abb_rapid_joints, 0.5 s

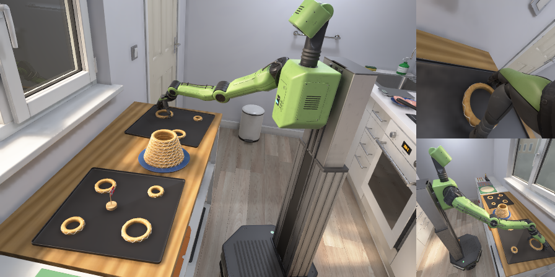R joints 46 35 36 -56 37, 602 -591 19, -1 -3 -100, 53 -85 2, 96, tips 15 -19 119, 21 112 120, 4 113 121, -13 114 117. Torso joints 721. Base. Camera 541 1006 758, -12 -86 -49, -99 10 7
MoveAbsJ [46.0,34.8,35.9,-56.2,37.4], vmax, fine, tool0;
g_MoveTo 96.0;
Set_thumb [15.1,-18.7,119.3];
Set_index [21.0,112.5,120.1];
Set_middle [3.9,113.4,121.2];
Set_ring [-12.8,114.1,117.4];
Set_torso [720.7];
Set_base [0.0,0.0,0.0];

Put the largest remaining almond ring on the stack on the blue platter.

MoveAbsJ [46.4,34.6,34.4,-54.8,37.3], vmax, fine, tool0;
Set_thumb [15.1,-9.2,123.8];
Set_index [21.0,103.5,124.6];
Set_middle [3.9,103.3,125.2];
Set_ring [-12.7,104.1,121.4];
